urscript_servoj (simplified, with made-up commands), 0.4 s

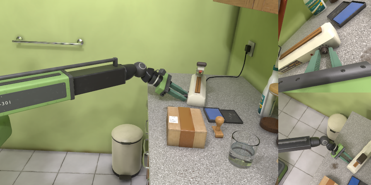R joints -38 218 -48 -46 85, 852 460 464, 87 1 -49, -22 -89 -40, 27. Torso joints 562. Camera 639 -584 940, -1 91 -41, 100 2 4
servoj([-0.6694, 0.218, -0.8310, -0.8112, 1.4902])
rq_move(192)
set_torso([0.562])

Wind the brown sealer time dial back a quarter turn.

servoj([-0.7319, 0.276, -0.9958, -1.1367, 1.1204])
